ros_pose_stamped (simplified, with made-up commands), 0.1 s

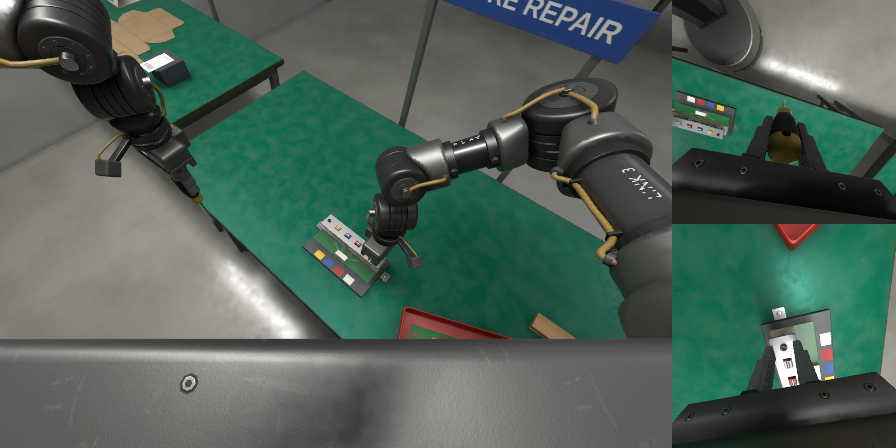R 403 -109 869, 0 0 -100, -74 67 0, 26. L 471 301 1075, -1 0 -100, 60 80 0, 32. Base. Head 0 60. Camera 117 0 1527, 50 0 -87, 0 -100 0
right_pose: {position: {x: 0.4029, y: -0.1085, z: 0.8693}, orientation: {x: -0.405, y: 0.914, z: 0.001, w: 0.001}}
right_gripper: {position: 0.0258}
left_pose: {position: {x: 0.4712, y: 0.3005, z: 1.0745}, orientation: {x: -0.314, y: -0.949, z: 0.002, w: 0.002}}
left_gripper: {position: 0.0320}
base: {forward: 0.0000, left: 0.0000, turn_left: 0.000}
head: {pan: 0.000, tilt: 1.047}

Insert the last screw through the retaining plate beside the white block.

right_pose: {position: {x: 0.4031, y: -0.1214, z: 0.9011}, orientation: {x: -0.425, y: 0.905, z: 0.001, w: 0.001}}
left_pose: {position: {x: 0.4710, y: 0.3006, z: 1.0748}, orientation: {x: -0.314, y: -0.949, z: 0.002, w: 0.002}}
left_gripper: {position: 0.0000}
